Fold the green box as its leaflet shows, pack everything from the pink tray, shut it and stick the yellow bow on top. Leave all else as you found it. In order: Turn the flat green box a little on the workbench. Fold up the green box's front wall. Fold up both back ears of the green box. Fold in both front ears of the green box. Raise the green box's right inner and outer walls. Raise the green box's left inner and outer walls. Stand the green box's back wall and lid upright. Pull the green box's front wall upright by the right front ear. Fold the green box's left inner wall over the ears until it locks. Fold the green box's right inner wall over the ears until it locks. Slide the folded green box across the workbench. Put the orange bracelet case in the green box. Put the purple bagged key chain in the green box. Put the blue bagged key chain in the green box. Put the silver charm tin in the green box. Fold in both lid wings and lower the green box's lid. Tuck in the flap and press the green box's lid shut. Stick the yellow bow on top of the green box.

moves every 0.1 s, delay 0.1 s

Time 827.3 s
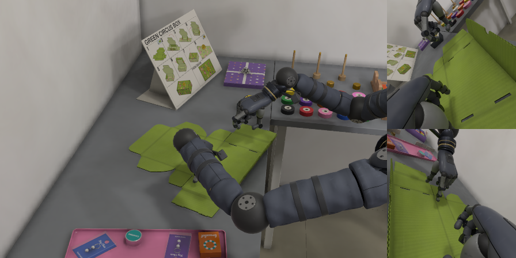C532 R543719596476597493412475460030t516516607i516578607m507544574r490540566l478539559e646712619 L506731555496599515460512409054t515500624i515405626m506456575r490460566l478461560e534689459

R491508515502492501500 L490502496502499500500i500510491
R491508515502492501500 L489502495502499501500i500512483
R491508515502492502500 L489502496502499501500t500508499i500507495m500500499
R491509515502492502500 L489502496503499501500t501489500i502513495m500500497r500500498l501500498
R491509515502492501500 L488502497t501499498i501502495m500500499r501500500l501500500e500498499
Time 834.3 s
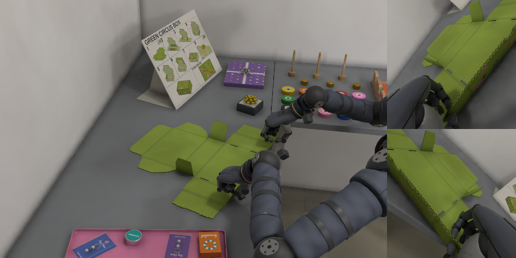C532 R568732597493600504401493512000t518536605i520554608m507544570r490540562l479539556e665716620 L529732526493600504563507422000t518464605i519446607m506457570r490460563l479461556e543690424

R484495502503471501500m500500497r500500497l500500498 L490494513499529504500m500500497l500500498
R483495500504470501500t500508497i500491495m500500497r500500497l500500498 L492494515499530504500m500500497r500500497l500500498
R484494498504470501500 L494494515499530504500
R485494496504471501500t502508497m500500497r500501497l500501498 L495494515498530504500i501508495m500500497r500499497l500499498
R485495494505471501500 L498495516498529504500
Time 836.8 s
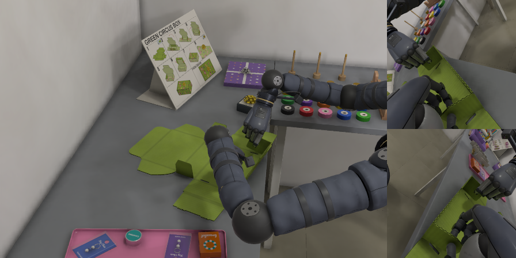C532 R552729589483598509464502407003t517532606i519556608m507545563r490542556l478541551e639703624 L526728542484598509444499417002t516467606i520444608m506455563r490457555l478459551e534683443

R503499515497512499500t498483502i497521500m500499506r500499504l500498505 L479501497501492495500t499517502i497479500m500502507l500501503
R494501516496508498500t499487503i497519500m499501507r500500505l500499504 L472503505502496495500t499515503i497481500m500501508r500502507l501502506
R485503519495504499500t499492500m499500506r500499504 L469504511502499495500t499509500m500500506l500501503
R479503519495502499500m500500505r500500504l500500502 L477505520499500494500t500503499m500500505r500500502
R479503520495500499500t500499498m500499504r500500502 L489506529497500495500i499499499r500500502l500500502e495499540
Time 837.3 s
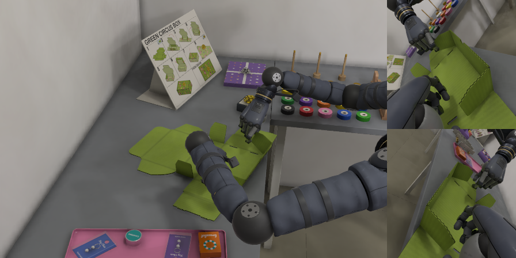C532 R549729597486599504452497412029t515517608i516577608m506544571r490541562l478540556e640703624 L514730544492599510451505413029t515484608i517423608m506456572r490459563l478461556e534685446

R485504524495500500500t501500499r500500502 L506507540494500496500r500500502e497498548
R495506530495501501500r500500502l501500502 L518511545492500496500e500497551
R509507538494502501500 L517519533494500497500r500500502l501500502
R520508545493503502500r500499501 L508525515
R525509547492503503500r500499501l500499501 L502524503
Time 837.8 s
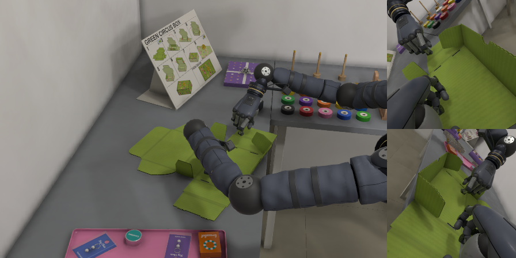C532 R548733615485599492450486415029t516516607i516578608m506544574r490541565l479540559e639702625 L518738563500600500451500413029t516484607i516422607m506457574r490459565l479461559e534686471

R524509543493503503500 L500518499r500501501
R515505528496502501500 L500510499
R505503511 Lt500501500
hold
L500510499i500500501
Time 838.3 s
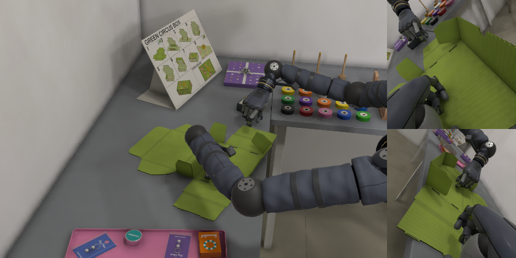C532 R555735627482597486448479417029t516516607i516578608m506544574r490540566l478539559e644702626 L518741563499600500451500413029t516483606i516422607m506457574r490460566l479461559e534688471

R498500500500500500500
hold
R498501501 Lt500502501
R497501502
Li499499501
hold
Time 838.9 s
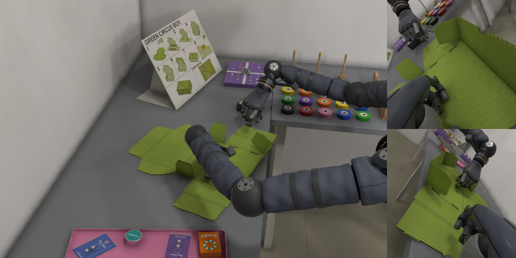C532 R554735627482597486448479417029t516516607i516578608m506544574r490540566l478539559e643702626 L518741563499600501451500413029t516484607i516423607m506457574r490460566l479461559e534688471

hold
R499507498
R499512495500499500500
R499514494 Li499498501
R498513494500499500500
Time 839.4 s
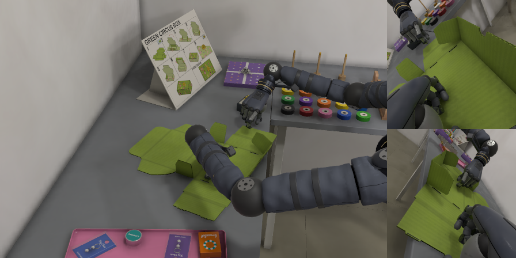C532 R554737626482597486448479417029t516516607i516578608m506544574r490540566l478539559e644703626 L518741563499600500451500413029t516484607i516423607m506457574r490460566l479461559e534688471

R497509493
R496504493 Li499497501
R495503493
R495502493
R495497493
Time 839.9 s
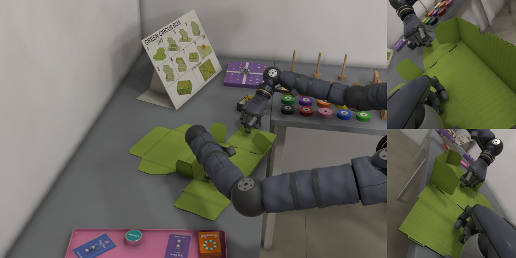C532 R553739623482598487449479417031t516515607i516578608m506544574r490540566l478539559e644704625 L518741563499600500451500413030t516484607i516422607m506457574r490460566l479461559e534688471

R495491493
R494483492498499500500t501503499
R494478491497499501500t501504498 L500511498t500501500
R493475490495499502500t500505498 Li499498502
R492474489494499503500t500504499
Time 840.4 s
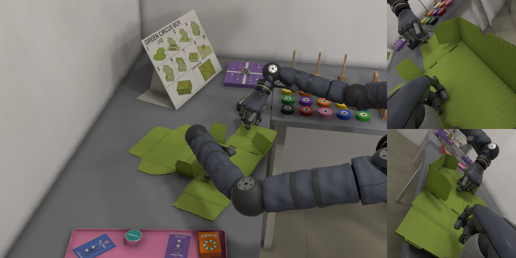C532 R553733621482597485449478417033t516513608i516578608m506544574r490540566l478539559e643703625 L518741563499600500451500413030t516484607i516422607m506457574r490460566l479461559e534688471

R491473486493499503500t499504500i500498500m500500499
R491474486493499503500t499504500i500496499m500500497r500500497l501501498e496496500 L500511499
R492476487493499504500t500505499i501495498e496496501 Lt501501500
R491478487492499504500t501505498i501495498m500500497r500500497l501500497
R490481484493500503500t500500499i500501500m500500503r500500502l500499502
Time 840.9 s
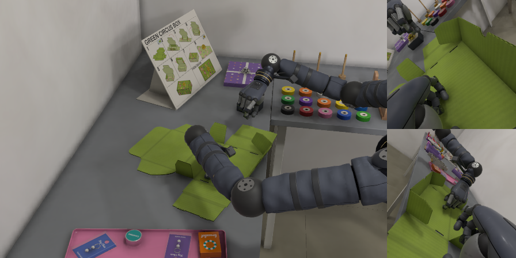C532 R549719614477594474452466419025t516519607i516574607m506544572r490540564l479540558e640701626 L518741563499600501451501413030t516484607i516422608m506457574r490460566l479461559e534688471

R490485484495500503500t500498500r500500502l500500502
R493492490497500502500l500500502 Li500499501
Rt500498500r500500501l500500501
hold
Lt501500500
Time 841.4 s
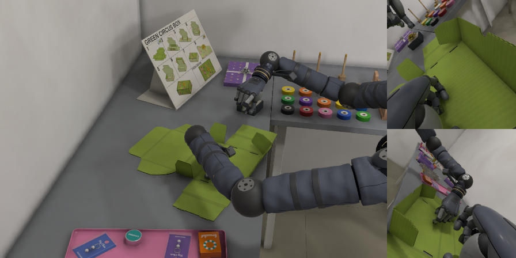C532 R545712608473590467454457422026t516518606i516575607m506544574r490540565l479539559e638702624 L518741563499600501451501413030t516484607i516422608m506457574r490460566l479461559e534688471

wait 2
R499502501
R499503501
Li499500501
hold
R499501501
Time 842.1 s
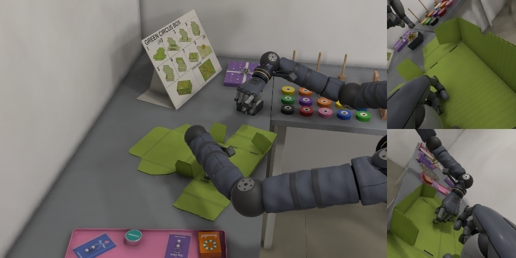C532 R546713608473590467454457422026t516518606i516575607m506544574r490540566l479539560e638702624 L518741563499600501451500413030t516484607i516422608m506457574r490460566l479461559e534688471

hold
R504502511502500498500t500499500i500502500
R513503528507501495500
R518507538511501494500t500498501
R517515536511501494500i500501500
R512527527508501495500 Li499501501
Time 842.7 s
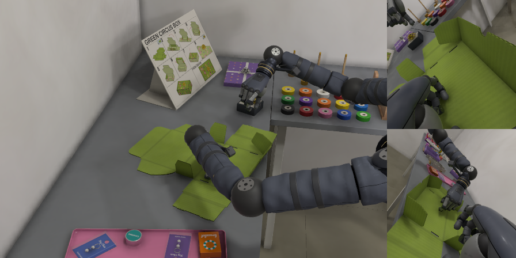C532 R553716621479596479451471418029t516516607i516577607m506544574r490540566l479539560e642698628 L518741563499600501451500413030t516484607i516422607m506457574r490460566l479461559e534688471

R508539518505501497500
R504546511503500498500
R502546506502500498500
R499538499502500499500
R496527492
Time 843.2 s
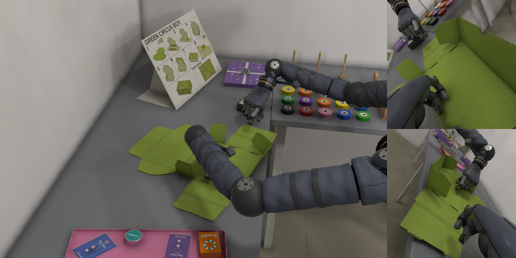C532 R555737626482597485449478417029t516516607i516577607m506544575r490540566l479539560e644703626 L518741563499600501451500413030t516484607i516422608m506457574r490460566l479461559e534688471

R494515489
R493507490e499501499
R494505491
R494505492 L500511499499500499500
R495502493 Lt500500501i500501501
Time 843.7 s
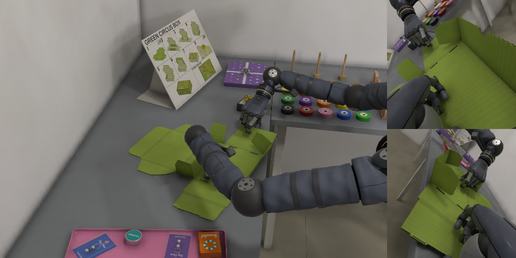C532 R553739622482598487449479417030t516515607i516577607m506544575r490540566l479539560e644704625 L518741563499600501451500413030t516484607i516422608m506457574r490460566l479461559e534688471

R496496494t500501499
R496488494
R494480493498500501500 L500511498
R493476491497499501500t501503499
R493475490495499502500
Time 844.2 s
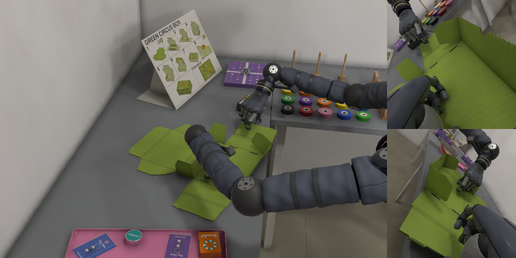C532 R552732621482597485449477417031t516515607i516577607m506544575r490540566l479539560e643702626 L518741563499600500451500413030t516484607i516422608m506457574r490460566l479461559e534688471

R492474488493499503500t500503499i500498500m500500499
R492473487493500503500t500505500i500496500m500500498r500500498l500501498 L500511499
R492474486493499504500t500504500m500500497r500500497l501500497 Lt500501500
R491476484492499504500t500501500i500501501m500500501r500500501l500500501
R489480483492499504500t501501500i500502501l500500502
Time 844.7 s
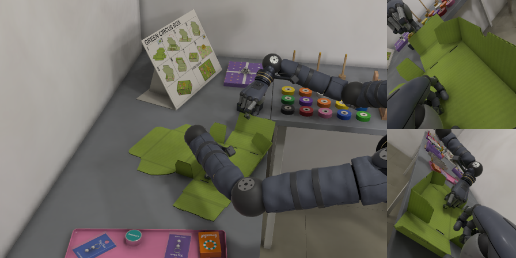C532 R549720614476594475452466419027t516517607i516574607m506544572r490540564l479539558e641702626 L518741563499600501452500413030t516484607i516422608m506457574r490460566l479461559e534688471

R488483482493499503500m500500502r500500502l500500502
R491488485495500502500
R495495493
Rt501501499
R498501501t500501499
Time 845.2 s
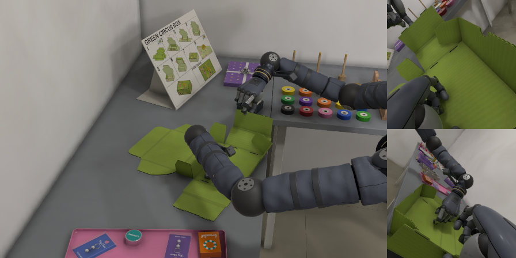C532 R546713608473590467454457422027t516518607i516576608m506544574r490540566l479539560e638702624 L518741563499600501451500413030t516484607i516422608m506457574r490460566l479461559e534688471

hold
R498501500i500499500 Lt500499500i500501500
R495500496499500500500t500502500i500497499m500500499
R491499489t500505499i501494498m500500497r500500498l500500498
R487498482499499501500t500508499i501492498r500500497l501500497
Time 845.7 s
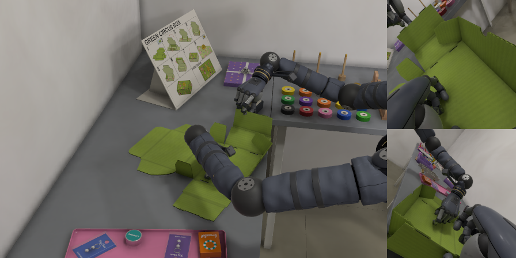C532 R545712606473590466454457423025t516519606i516574607m506544574r490540566l479539560e638702624 L518741563499600500452500413029t516484607i516422607m506457574r490460566l479461559e534688471

R485498478t500508499i501493498m500500497 Lt500501500
R485498476499500500500t500503500i500498500m500500497r500500497l501501497
R485499475t500498501i499504501m500500497r500500497
R485501475498500501500t501501501i500500501m500500497l500500498e491503493 Li499500501
R484503475497500502500t501502500i500498500r499501498l500501498
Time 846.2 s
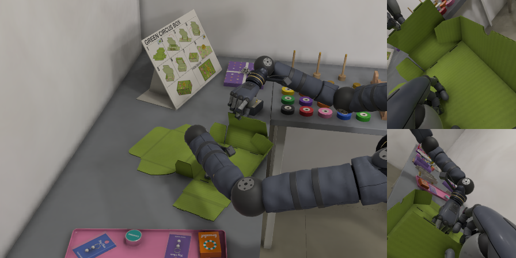C532 R537710592472589464455455423018t516524606i517570607m506544569r491540561l479540555e632704619 L518741563499600500452500413029t516483607i516423607m506457574r490460566l479461559e534688471

R485507477496499502500l500501499
R486511478494499503500t500503500i500497500
R487514479494499503500t501504500i501497500r500501500
R487516480495500502500i501497500 Lt499501501
R490513486497500501500t501505499i501496499m500500499r500501499
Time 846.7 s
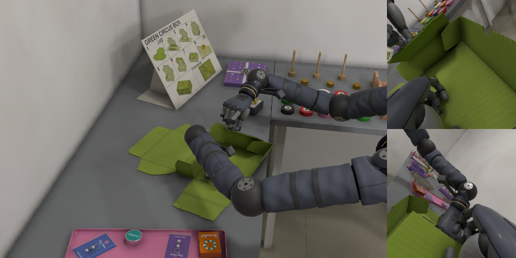C532 R531714581469585457458447426011t517528605i518565606m506544568r490541560l479541554e628708614 L518741563499600500452500413029t516484607i516423607m506457574r490460566l479461559e534688471

R495507493t500505499i500496499l500500499 Li499499502
Rt501505499i500495499m500501498
Rt500498501i499503502m500500506r500499504l500499503
Rt500496502m500498506 Lt499501500i499498501
Rt500495503m500498505
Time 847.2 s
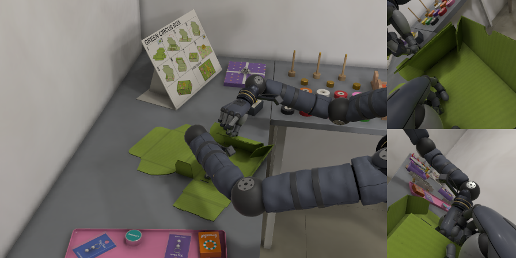C532 R529716578468584456458445427007t517531605i518564607m506543571r490541562l478540556e627710611 L518741563499600501452500412029t516484607i516423608m506457574r490460566l479461559e534688471

Rt501495502m500500502r500500502l500500502
Rt501496502m500501502r500500502l500500502
Rt501496502r500500502 Li499498501
Rr500500502 Li499497501
hold
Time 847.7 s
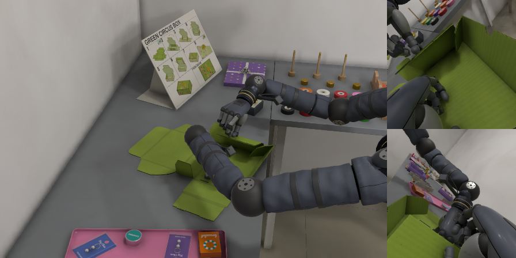C532 R529716578468584456458445427010t518529607i517565608m506543574r490541565l478540559e627710611 L518741563499600501452500412029t516484607i516423607m506457574r490460566l479461559e534688471

Rt500497501l501499501
R502498508502500499500t500493501i500503500
R508490520505501497500 Lt499502501
R513485529507501496500t499489500i499506500
R515486532507501496500i499505500
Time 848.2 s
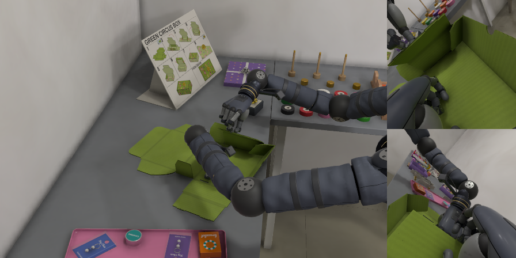C532 R532713583470587460457450425017t518523607i517568608m506543574r490541566l479539560e628708614 L518741563499600500452500412029t516484607i516423607m506457574r490460566l479461559e534688471

R516489533507501496500t498490499i499507500
R516492534507500496500t499495499 Li499497502
R513491530508501495500t499497501i499507501 L499505496
R509484521510502494500t499500501e503477515 L496495491
R503484505510507492500t499498504i499507506 L493486486
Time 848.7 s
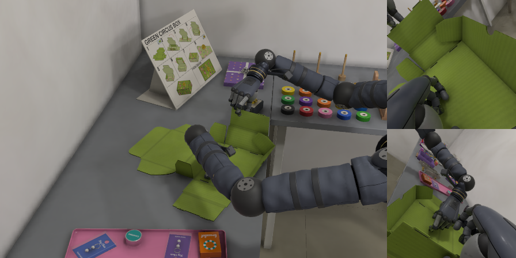C532 R541707600476593473452465420031t516514608i516577608m506543574r490541566l479539560e633700622 L518740562500600500451500413031t515485607i516421608m506457574r490460566l479461559e534688471

R498490486507516491500t499498504 L492480483501500500500t500499500i500501500
R495498473503524491500t500495508i500504509 L492482482502500500500t501499499i501502498
R493502469501528491500t500495508i500504507 L490488480502499499500i501503498
R491505468500530492500t500495508i500506509 L489494478503499499500
R491506467500530492500t500495508i500505507 L488499475504499499500i500501500
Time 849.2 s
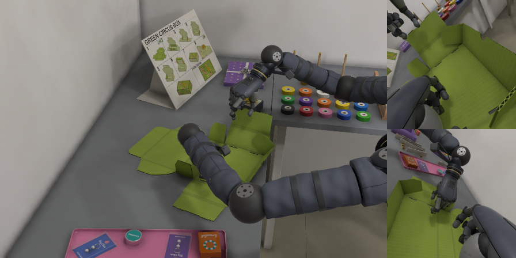C532 R539705591486598489421482441041t515508617i515586619m506543574r490541566l479539560e633696625 L513733553500600502452502412030t516484607i516422607m506457574r490460566l479461559e533685462

R492507468500529492500t500495506i500506505 L488501473504499499500
R493510471500528492500t502495504i500504502 L488503473504499499500e502501475
R492517474501529493500t502495501i500505500 L488502474504499500500
R492528477502531494500t502493500i500505500 L487502474504499500500
R492539480503532495500t498494500i500505500 L488502473505499499500
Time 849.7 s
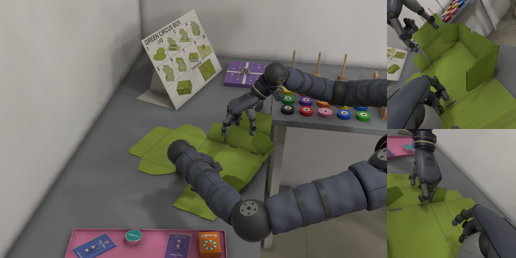C532 R535713575496600496400496496055t517499624i515596625m506543574r490541566l479539560e623699617 L506733538501599511454510412030t516484607i516422608m506457574r490460566l479461559e534686447

R493547484503531496500t498496500 L488503473504498499500
R495547490503524498500 L488502473504498499500
R497543495502514499500 L488502474504499499500
R499534498501507500500 L488502474504499499500
R500526500 L487502474504499500500
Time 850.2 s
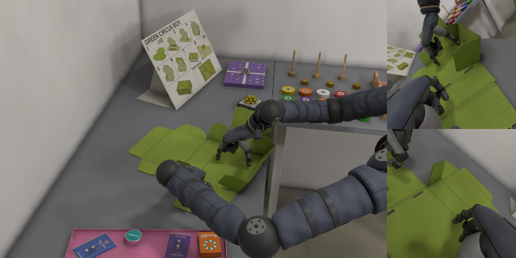C532 R533736570500600500405500532061t515495624i515599625m506543574r490541566l479539560e620709607 L500734524502598519457518412030t516484607i516422608m506457574r490460566l479461559e537688437

R500516500500500500500 L491502479503499500500e504498487
R502514500 L495502490
L498502499
Rt502502501 L499501502500500499500
hold
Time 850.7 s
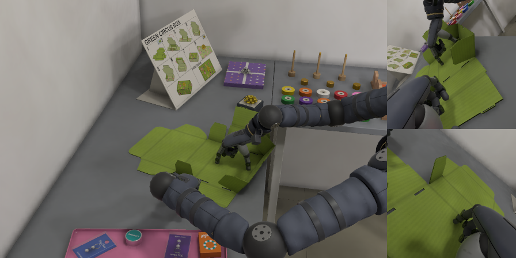C532 R532737570499600500405500532062t514494624i514599625m506543574r490541566l479539560e620709606 L498735518502597522457521412030t516484607i516422608m506457574r490460566l479461559e538688433

Rt502502501i501499501
Ri502499501
Rt503502500 L498502501
L497502502
Rt501509502i501492502m500500499r500500499l500500499
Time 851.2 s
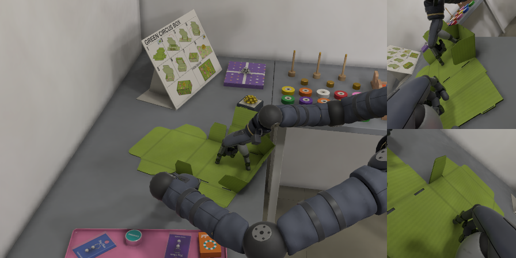C532 R532736570499600500405500532062t514494624i515598626m506543574r490541566l479539560e620709606 L497735518503597523458521412030t516484607i516422608m506457574r490460566l479461559e538688433

Rt501516502i501485502m500500497r500500497l500500497
Rl501500497
Rt501519502i501483502m500500497r500500497
Ri501483502m500500497r500500497l501501497 L499503501
Rt502517502i501486502m500500497 L499507502
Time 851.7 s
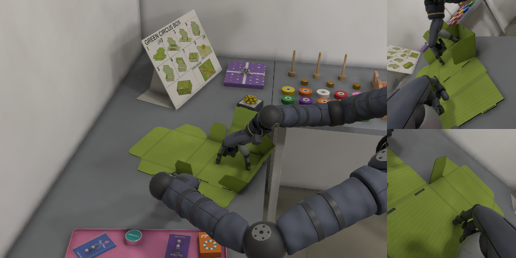C532 R532736570499600500405499532060t513495624i514596626m506543570r490540562l479539556e620709607 L497735518502597523458521412030t516484607i516422608m506457574r490460566l479461559e538688434

R501515501t502515502i501488502m500500497r500500497 L499512502
Rt502513502i501490502m500500497r500500497l500500498 L500514502
Rt502512502i501491501m500500497l500500498 L500514503
Rm500500497r500501497l500500498 L501509505
Rt502515502i501488501l500501498 L502504507
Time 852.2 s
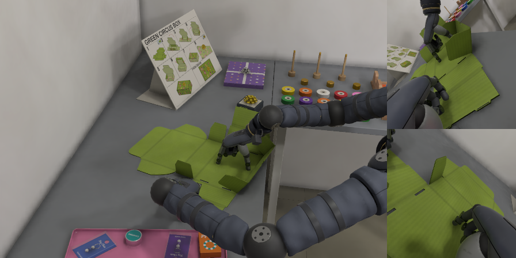C532 R532736570499600500405499532060t513495624i514596626m506543565r490540558l479540553e620709606 L498740519502597523458521412030t516484607i516422608m506457574r490460566l479461560e539690435

Ri501489502m500501498 L503503508
Rt502513502i501491502r499501499 L503502508
Rt502511501i501493501l500501499 L501497506
Rt502511502m500501499r499501499 L500490505
Rt502513502i502490501r500502499 L501483505501500499500t500499500
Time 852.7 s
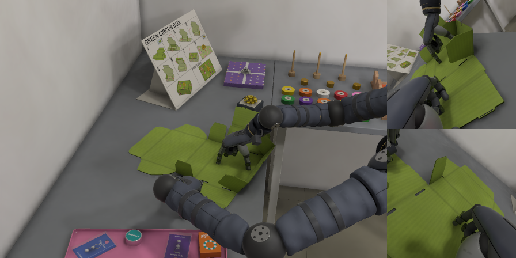C532 R532736570499600500405499532061t513494624i513596626m506545563r490542556l478541551e620709607 L499738522502597522458521412031t516485607i516422608m506457574r490460566l479461560e538690436

Rt503512502i502492501 L502479506502500499500
Rt503509501i502495501r500501500 L503475509504501498500t500498499
Rt502507501i501497501m500500501r500500501l500500501 L504473511505501497500t500498500i500501500e497492500
Rt502506501i501498501m500499503r500499502l500499502 L506473513506501496500t500495499i500504499m500500499r500500499l500500499e497493501
Rt502505501i501499500m500499504r500498503l501499503 L506475515507501496500m500500497r500500497l500500498e498496502
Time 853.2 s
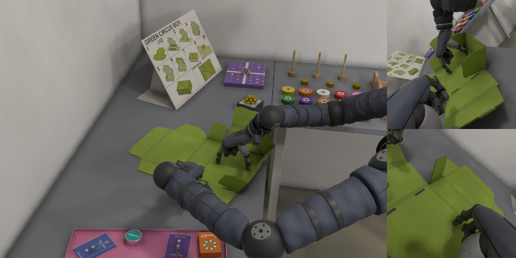C532 R532736570499600500405499532061t513494624i514596626m506545563r490543556l478542551e620709607 L501726525505596528458527413031t516486608i516423608m506457574r490460566l479461559e538687435

Rt502504501m500499504r500498504l501499503 L507477517507501495500t500495499i500504499l500500497
Rt502503501i501500500m500499504l501499503 L507478516507501495500t500500499i500499500m500500501r500500501l500500501
Rm500500504r500499503l500499503 L508481517507501496500i500498501
Ri501500500m500500503r500500503 L507486517505500497500r500500502l500500502
Rt502502501i501501500m500500502l500500502 L504493511503500498500m500500501
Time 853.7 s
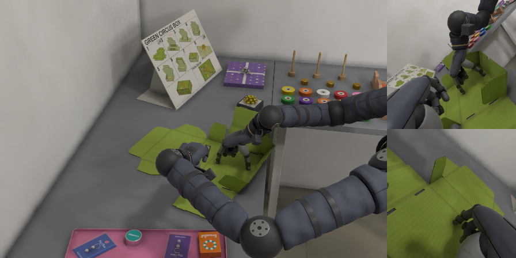C532 R532736570499600500405499532060t513494624i514596626m506544570r490541561l479540556e620709606 L506714533512591540459541418026t516482606i516425607m506457574r490460566l478461559e537687437

Rm500500502r500500502 L500498505
Rl501500501
Rl501500501
Rt502504500i501499500
Rt502506501i501497501m500500499r500500499l500500499
Rm500500497r500500497l500500498
Rt502505501i501498501
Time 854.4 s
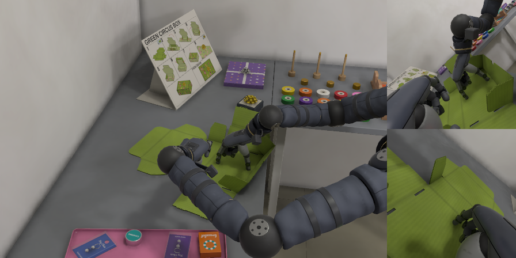C532 R532736570499600500405499532061t513494624i514596626m506544571r490541563l479540557e620709606 L507712535513590541459543419027t516482606i516424608m506457574r490460566l478461559e537687438

Rt502504501i501499500
hold
hold
Ri501500500m500500501r500500501l500500501 L488503484494499503500t500501501i500499500
Rt502503501 L479506468489499506500t500502501i500498500
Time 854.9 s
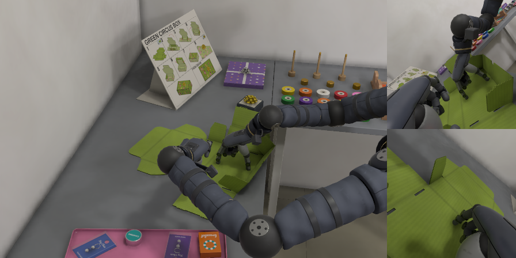C532 R532736570499600500405499532061t513494624i514596626m506544569r490541561l479540556e620709606 L507712535513591540459542419027t516482606i516424608m506457574r490460566l478461559e537687438

Ri501501500m500500502r500500502 L477512465489499506500
Rl500500501 L481521471490499504500t500501500e501493491
Rt502502500m500500502 L485533479492499503500e503501494
Rr500500501l501500501 L490541487495499503500e503508498
L497545499e503513503
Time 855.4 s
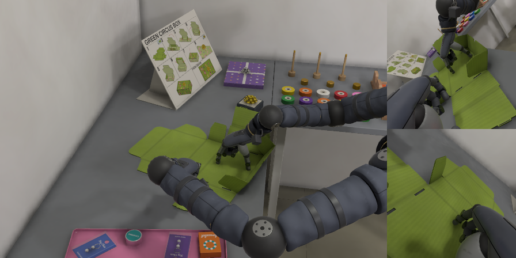C532 R532736570499600500405499532061t513494624i514596626m506544571r490541563l478540557e620709607 L497723518503597524458523412029t516484607i516423608m506457574r490460566l478461559e537684433

L502540508499500501500
Rr500500501l500500501 L506526515499500500500
Rm500500501 L507510518
L507495517
L506485514501500499500t500499500i500501500
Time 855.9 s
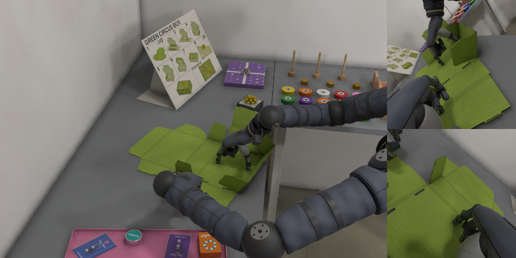C532 R532736570499600500405499532061t513494624i514596626m506544573r490541565l479539558e621709607 L500736524502597523458522412029t516484607i516422608m506457574r490460566l478461559e538689436

L505478512502500499500
L505475511503501498500
Ri501501500 L505475513504501497500t500499500i500501500
L507477516505500497500t500498500
L508478518505500497500t500496499i500503499e497495504
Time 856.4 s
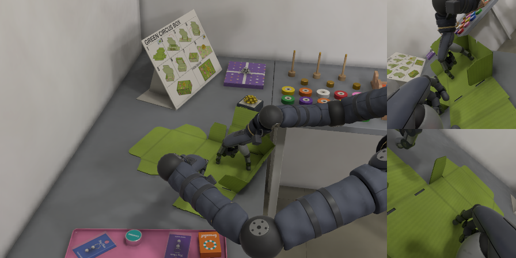C532 R532736570499600500405499532061t513494624i514596626m506544573r490541565l479539558e620709607 L504724530505596528458527413028t516483607i517424608m506457574r490460566l478461559e537687437

L508478518504501497500i500503500e496494506
L508481520504501497500i500503499e497497508
L510484522505500497500i500503500e497500509
L511488524505500497500i500501500
L512492526505501497500t501497499i501504499m500500498r500499498l501500498
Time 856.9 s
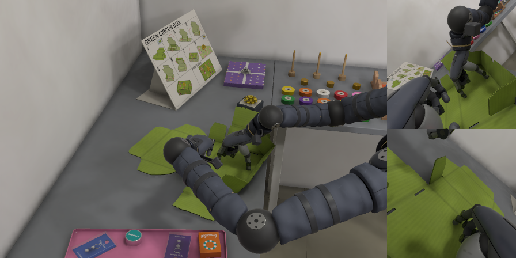C532 R532736570499600500405499532061t513494624i514596626m506544573r490541565l479539558e620709607 L510712542510592537459537417022t516479606i517428607m506457574r490460566l478461559e535686441

L512497527505500497500t501497501i500503501m500500501r500499500l501500500
L513501527505500497500t500499500i500501500m500500501
L512504526506501497500t500496500i500503500m500500499r500500499l500500499
L512507526506501496500t500497500i500504500m500499500r500500501l500500501
L512511526506501496500t501497500e503512514
